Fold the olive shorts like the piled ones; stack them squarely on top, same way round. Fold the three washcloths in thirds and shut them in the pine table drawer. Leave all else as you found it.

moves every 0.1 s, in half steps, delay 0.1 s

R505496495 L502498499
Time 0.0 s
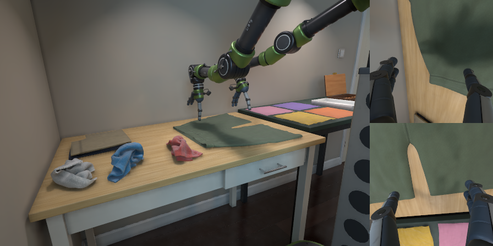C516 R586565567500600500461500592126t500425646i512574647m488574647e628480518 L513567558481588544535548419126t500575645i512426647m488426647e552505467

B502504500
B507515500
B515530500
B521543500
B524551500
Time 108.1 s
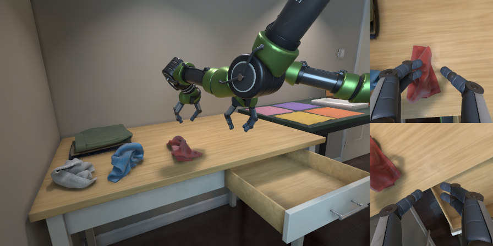C516 R549560442489596524599510503036t500473646i512526647m488526647e647523392 L499558474483590540597508525036t500527645i512474646m488474647e542511379

B539536501
B541539501
R496500499500500500500 B539535500
B531528500
B518517500
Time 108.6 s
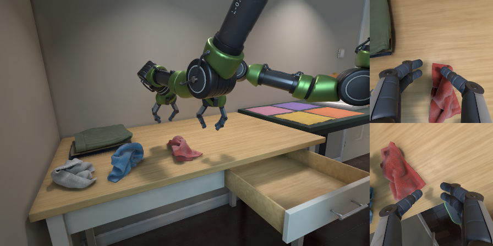C516 R522561454491597524600509503036t500473646i512526647m488526647e624523402 L472560486484591539597506525036t500527645i512474646m488474647e518511389

L516488494499500502500
hold
L508492494
R500500500
hold
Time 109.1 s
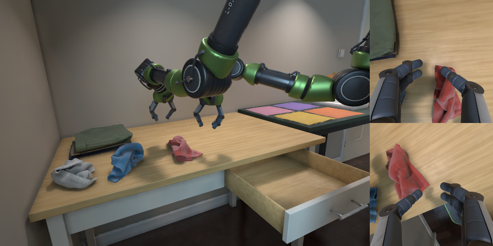C516 R523560453489596524599510503036t500473646i512526647m488526647e622523403 L473558485483590539597507525036t500527645i512474646m488474647e516511390

hold
hold
hold
hold
hold
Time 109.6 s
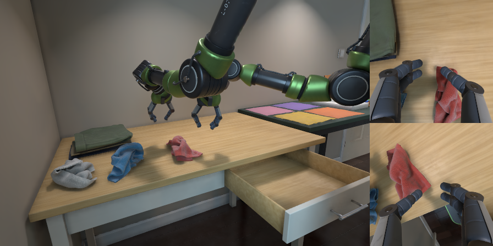C516 R521560453490597524599510503036t500473646i512526647m488526647e622523403 L471559485483591539597507525036t500527645i512474646m488474647e516511390

hold
hold
hold
R500500500500498500500t500503500i500497500m500497500 L504500499500498500500t500498500i500502500m500503500
R499500498501496498500t500505500i500495500m500495500 L507500498498494499500t500497499
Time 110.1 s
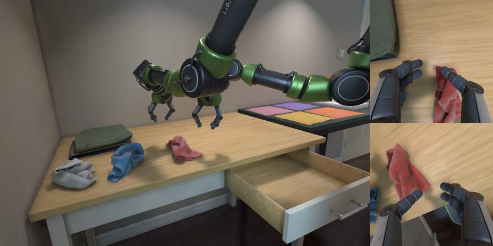C516 R521561454490597524599510503035t500474646i512526647m488525647e622523403 L471559486483591539597507525035t500527645i512475646m488475647e516510390

R494504498499492498500t500505500i500495500 L511504497496490499500t500488497i500509498m500509498
R490506497499490496500t500504499i500497499m500496499 L513508497495486496500t500498500i500501500m500501500
R486510498497486495500t500509497i500494498m500493498 L515512498493482496500t500491498i500508498m500508498
R484514498498484493500t500501500i500499500m500499500 L517516499491478495500t500503502i500498501m500499501
R482516499498482493500 L519518499491474495500i500499501
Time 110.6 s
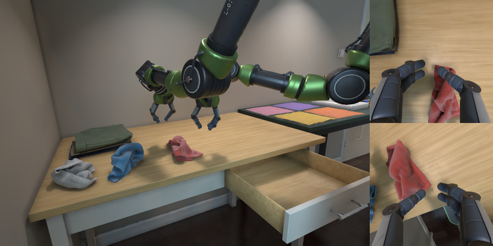C516 R519562453491597522599507510019t500482644i512519645m488518646e619521405 L473561485482592534594506534020t500518644i512481645m488482646e517511390

R484518500498482491500 L519520499491472495500
R484520500496482493500 L519522499491472495500
R484520498496482493500t500499500 L517524499490474493500
R486524498496482493500 L517526499490474493500
R486524498498482491500 L515526500490474493500
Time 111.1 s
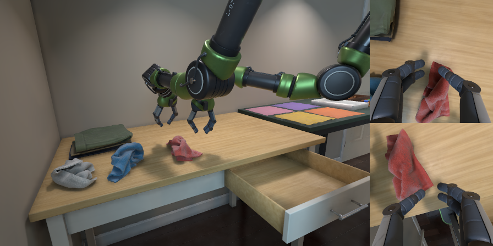C516 R515566453494598519598502522024t500479645i512520646m488520647e613519408 L476566485480595524587505550026t500522646i512479647m488479647e519512390

R486526498498482491500 L515526500491474495500
R486526498498480493500 L515528500491472495500
R488528499496480493500 L513530499491472495500
R490530499496480493500 L513532499491472495500
R490532499496482491500 L512534501491474495500
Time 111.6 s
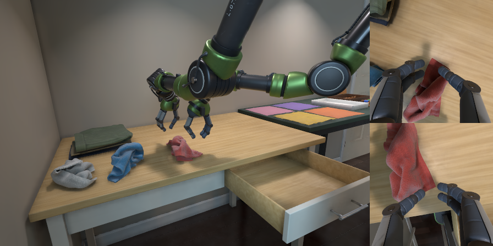C516 R512572453497598517594497534024t500479645i512520646m488520647e608515410 L478572485481597514576506564026t500522646i512479647m488479647e521511392

R492536498498482491500 L512536501491474495500
R492540498498486493500 L513540499493480496500
R492546498499488496500 L511546499495484496500
R492550498 L511550499
R494554498 L511554499
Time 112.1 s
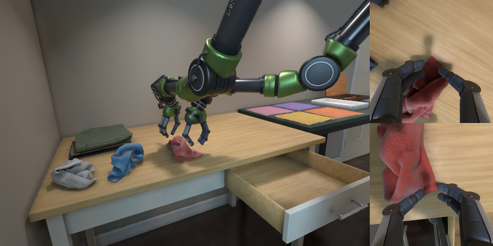C516 R510580453500599516590493543024t500479645i512520646m488520647e603512413 L480580485482598507567507574026t500522646i512479647m488479647e521510394

R497552497 L509552498
R499546498 L507546498
R501536498 L506536500
R501526498 L506526500500500500500
R502516499 L504516499
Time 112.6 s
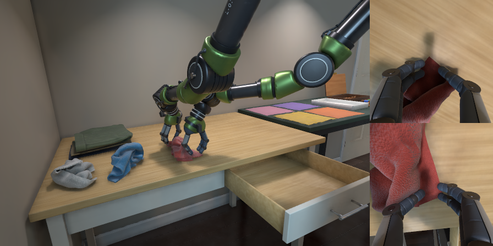C516 R509589453500599516590493544024t500479645i512520646m488520647e600510414 L481589485482598506567507574026t500522646i512479647m488479647e520509396

R502508499
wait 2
Rt500498501 Lt500501500
hold
Rm500499500 Lt500500501i500501500m500501500
Rt500501500i500498500m500497499 Lt500498499i500502499m500502499
R502504499t500505498i500495498m500494498 Lt500493498i500506498m500506498
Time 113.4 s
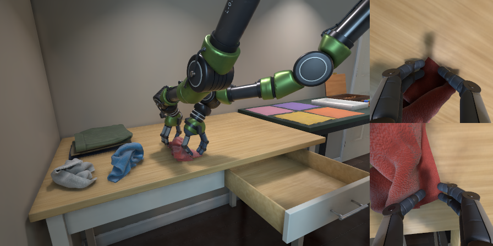C516 R509590453500599516590493544023t500480645i512520646m488520647e600509414 L481590485482598507567507574025t500521645i512479646m488479647e520508397

R501506496t500512496i500490497m500489497 Lt500485494i500512496m500512496
R499504496t500518493i500486495m500485495 Lt500480491i500516494m500517494
R499502496t500520491i500484494m500483494 Lt500480490i500516494m500517494
R499500496t500516493i500486495m500486495 Lt500486494i500512496m500513496
R499498496i500489496m500488495 Lt500487494i500512496m500512496
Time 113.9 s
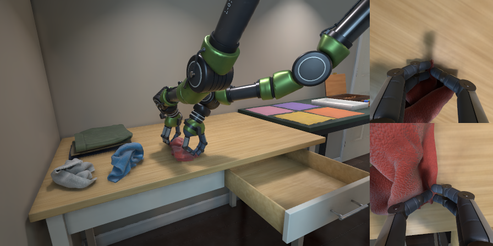C516 R509591452500599516590493544000t500494640i512508642m488508643e599509414 L481591485482598506567507574000t500506639i512491643m488491643e520508396

R497498497t500511495i500490497m500489496 Lt500487494m500513495
R497500497t500514493i500488496m500486495 Lt500488495i500511496m500513495
R497500497i500488495 Lt500489495i500510496
hold
Rt500514494m500487495 Lt500490495i500509496m500512495
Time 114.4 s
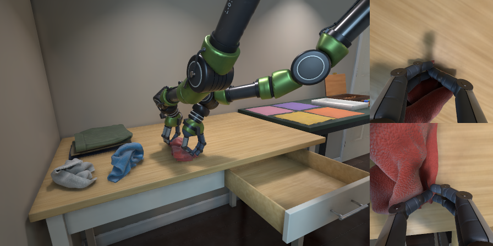C516 R508590452500599516590493544000t500494641i512506643m488507644e598508415 L481590485482598506567507574000t500503639i512495643m488492644e520508396

Rt500512494i500491496m500488495 Lt500492497i500507497m500511496
Rt500514493i500489495m500487494 Lt500490495i500509496m500513495
Rt500516491i500487494m500484493 Lt500487493i500512495m500515493
Rt500517491i500486494 Lt500486492m500516492
Li500512494
Li500513494
Rt500517490i500486493m500484492 Lt500486492
Rm500483492
hold
Lt500485492
hold
Lm500516492
hold
hold
Lm500517492
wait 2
R504492499 L504490499
R506480500 L506478500i500514493
R510462501 L510462501
R514444502501500502500 L514444502502502501500t500485491
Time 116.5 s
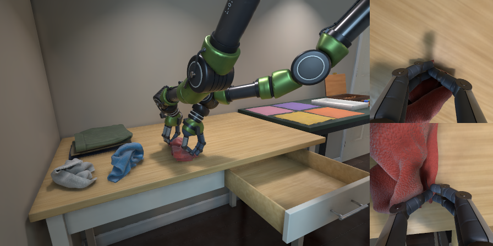C516 R508589452500599516590493544000t500494642i512506644m488507645e599509414 L481589485482598506567508574000t500503640i512496644m488493645e521509395

R522426504502498507500t500518490 L518426501506506500500
R530414504506498510500 L521414500511510499500
R537408508506496514500 L519406497515512500500
R544406512506496514500 L519406493515514498500t500484491
R550410516506496514500i500485493 L517408490517514499500
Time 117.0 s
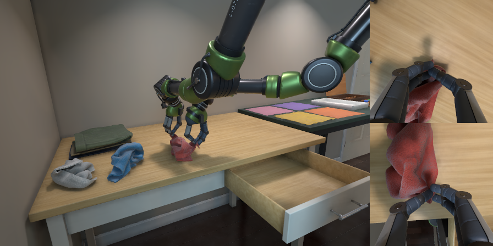C516 R513573453493598519589498545000t500495642i512506644m488507645e609516411 L485573486483598514571502570000t500503641i512496644m488494645e524514390

R553412519508496515500 L518412488517514499500
R558416522508498515500 L519416485517514499500
R562418524508498515500 L517418482515514498500
R565422527508498515500 L520422479515514498500m500517492
R567426529508496515500 L521424477517514499500
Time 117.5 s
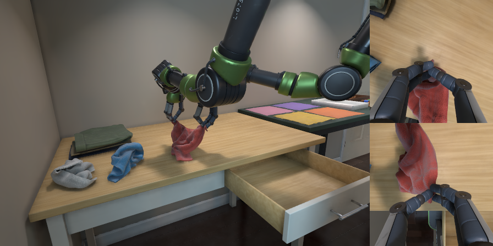C516 R522558457484596523588504547000t500494642i512506644m488507645e620521408 L487558483486596525577495564000t500503641i512496644m488494645e526517384

R569430534508496515500 L524428473517514499500
R569432536506496514500 L527432470517514499500i500514493
R572434539506496514500 L530434467515514498500t500483490
R572436541508496515500 L535436464515516498500
R573438543508496515500 L539438463517516499500
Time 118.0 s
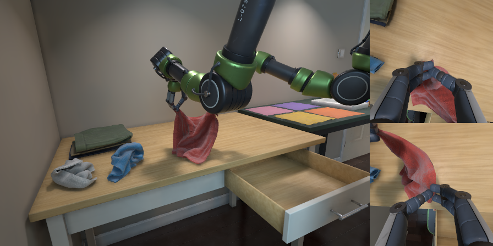C516 R535545464474593527586510549000t500494642i512506644m488507644e629524407 L492544479490592537582487555000t500503641i512496644m488495645e528520378

R575440544508496515500 L546442461517516499500
R574444546508496517500 L553444461517516499500i500514493
R576446546508496517500 L559446458517516499500
R576448546508496517500 L566448458517516499500
R579450545510496517500 L571450460519516497500i500514493m500515492
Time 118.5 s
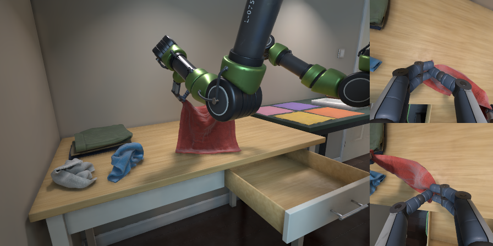C516 R548533473463588531583517553000t500494642i512506644m488507644e635525407 L501533472495588548588481544000t500500640i512497643m488497644e533524370

R581452544510496517500 L579452464519516497500t500486492
R584454540510496517500 L586456468519518497500t500508506i500497503m500498503
R588458533510496517500 L591458471519518497500t500506506i500499503m500500503
R592464528510496517500 L594464476519518497500t500506504i500498502m500497502
R596468521510496517500 L594468483519518497500t500494497i500507497m500508496
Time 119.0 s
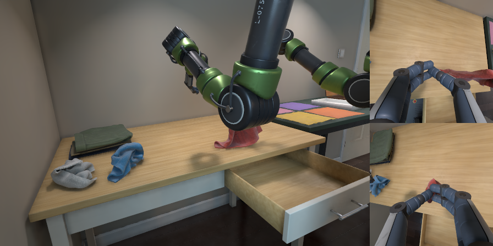C516 R564524481452581535579523556000t500494642i512506644m488507644e642526406 L517524465502581559591475532000t500503644i512495646m488496647e539526362

R594472514508498517500 L592472490519516499500t500489494i500511495m500511494
R569482507505498512500 L566480496t500495498i500506497m500506497
L538490498509506498500t500501501i500501500m500501500
R515496500 Lm500501500
Lt500501501
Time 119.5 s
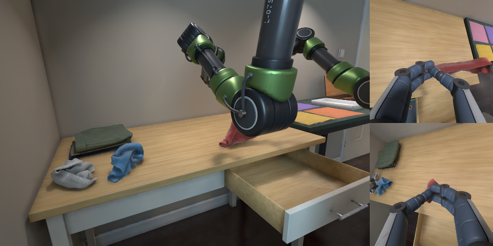C516 R578520484444575537576528559000t500494642i512506644m488507644e646527403 L531520464507575566593472522000t500503644i512496646m488497646e543527357

Lt500501500
Li500501499
Lm500501499
hold
hold
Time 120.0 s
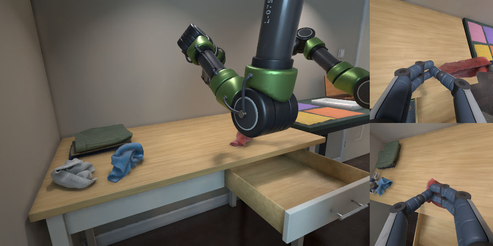C516 R578520484445575537576528559000t500494642i512506644m488507644e645527403 L531520464508574566593471521000t500504644i512496646m488497646e543527357

Li500501500
hold
hold
hold
hold
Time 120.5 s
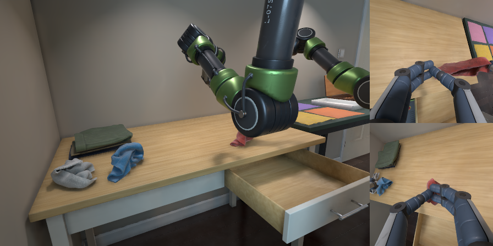C516 R578520484445575537576528559000t500494642i512506644m488507644e645527403 L531520464508574566593471521000t500504643i512496646m488496646e543527357

hold
hold
hold
hold
hold
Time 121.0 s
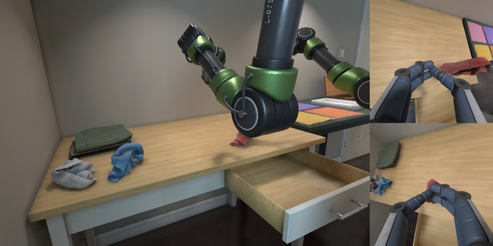C516 R578520484445575537576528559000t500494642i512506644m488507644e645527403 L531520464508574566593471521000t500504643i512496646m488496646e543527357

hold
hold
hold
hold
hold
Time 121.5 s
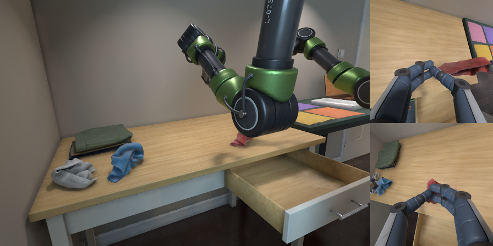C516 R578520484445575537576528559000t500494642i512506644m488507644e645527403 L531520464508574566593471521000t500504643i512496646m488496646e543527357

hold
hold
hold
Lt500501500
hold
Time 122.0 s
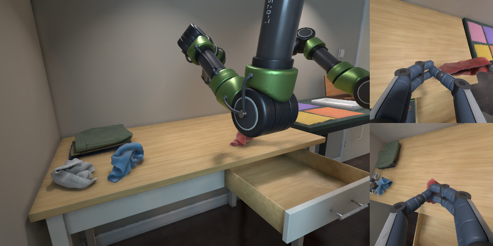C516 R578520484445575537576528559000t500494642i512506644m488507644e645527403 L531520464508574566593471521000t500504643i512496646m488496646e543527357

hold
hold
hold
R501496498502500501500 L503502497502502501500t500503501i500498500m500498500
R502494501 L505506497504504501500t500517503i500484502m500484502
R501490502503500503500 L507514496506506502500t500534503i500468502m500470502
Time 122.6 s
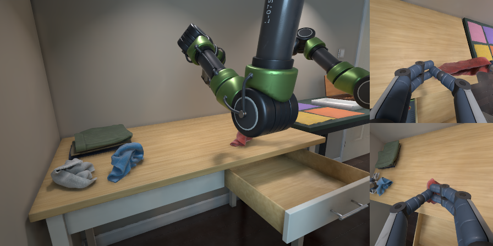C516 R578520484445575537576527559000t500494642i512506644m488507644e645527403 L531520464508574567593471521000t500505644i512496646m488496646e543527356

R503486505505500504500 L509518496510510503500t500536501i500464500m500467501
R503482505507500504500 L512524495512512503500t500526499m500475499
R502478507509500505500 L516530494513516504500m500483499
R502474509511500505500 L520536495517518505500i500494499m500491499
R503472511513500506500 L522540496519522505500t500501500m500496499
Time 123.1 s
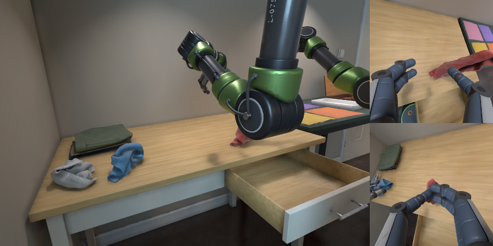C516 R578517486443571540575527560000t500494642i512506644m488507644e645527404 L533525464513569571595472510069t500544645i512458647m488458647e545528352

R503470513513500506500 L524540496521524506500
R504470514512500508500 L526542497521524506500
R503468513512500508500 L528538497521524506500
R504468514512500508500 L529538500521524506500
R504468514515500506500 L531536500521524506500
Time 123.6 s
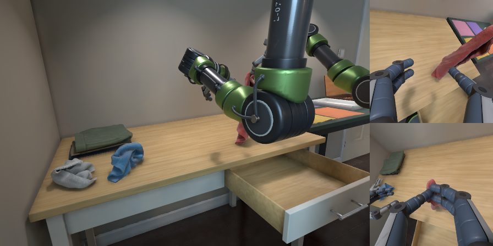C516 R578512489440566546574525562000t500495642i512506644m488507644e645527405 L538532464521560577597475493070t500544645i512457647m488457646e547528348

R504468514515502506500 L531534502521524506500
R503468513515502506500 L531530502521524506500
R503468511512500508500 L532530505521524506500
R503468513512500508500 L532528505521524506500
R503468513513500506500 L533526507521526506500
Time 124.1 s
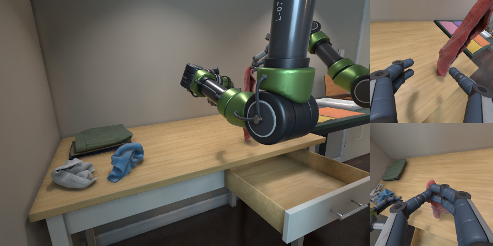C516 R579506492438559552574523564000t500495642i512506644m488507644e645526406 L544539465532550581595481475070t500544645i512457647m488457646e547528348

R504470514513500506500 L533524507521526506500
R504470514515500506500 L535520510521524506500
R504470514514500508500 L537520510521524506500
R503468511514500508500 L539518511521524506500
R503470511512500508500 L537516510519522505500
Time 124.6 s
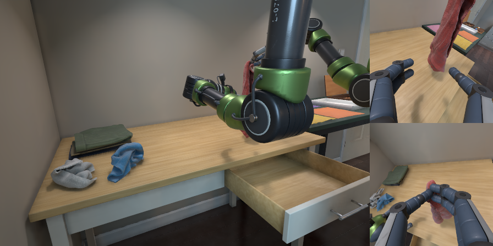C516 R579500495435551556573520566000t500495642i512506644m488507644e645526408 L551543467543540581590490457070t500544645i512457647m488457646e546528351

R501472511511500505500 L533512509517520505500
R502476509509500505500 L529510508515518504500
R502480507507500504500 L524506509513516504500
R503484505507502504500 L519504507510512503500
R501488502 L515502504508508502500
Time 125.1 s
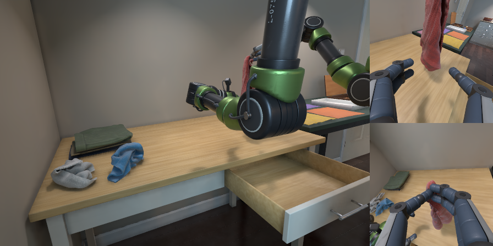C516 R580495497433545559572518567000t500495642i512506644m488507644e645526409 L557545469552532579584498445070t500544645i512457647m488457646e545528355

hold
R501496498502500501500
hold
hold
hold
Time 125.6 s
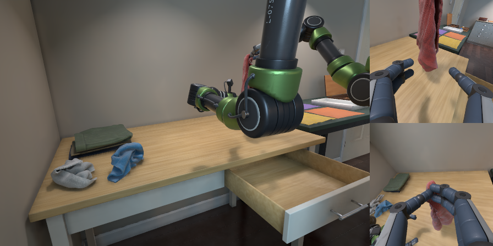C516 R580494498433543561572518567000t500495642i512506644m488507644e645526409 L558546470554531578582500443070t500544645i512457647m488457646e545528355

hold
hold
L499500498
R499498496
hold
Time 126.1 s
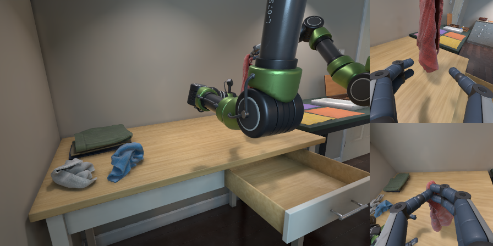C516 R580494498433543561572518567000t500495642i512506644m488507644e645526409 L558546470554531578582500443070t500544645i512457647m488457646e545528355

hold
hold
L501498498
hold
hold
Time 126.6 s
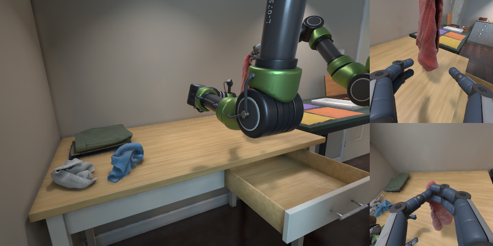C516 R580494498433543561572518567000t500495642i512506644m488507644e645526409 L558546470554531578582500443070t500544645i512457647m488457646e545528355

hold
hold
hold
hold
hold
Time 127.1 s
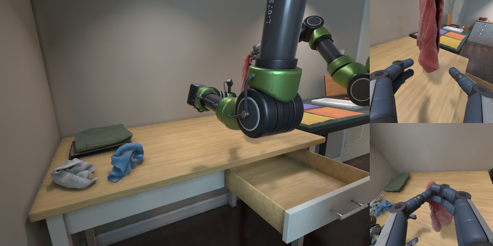C516 R580494498433543561572518567000t500495642i512506644m488507644e645526409 L558546470554531578582500443070t500544645i512457647m488457646e545528355

hold
hold
hold
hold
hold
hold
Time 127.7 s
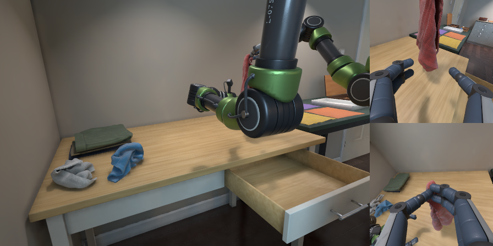C516 R580494498433543561572518567000t500495642i512506644m488507644e645526409 L558546470554531578582500443070t500544645i512457647m488457646e545528355

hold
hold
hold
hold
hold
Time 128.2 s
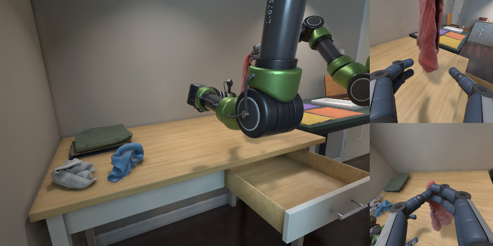C516 R580494498433543561572518567000t500495642i512506644m488507644e645526409 L558546470554531578582500443070t500544645i512457647m488457646e545528355

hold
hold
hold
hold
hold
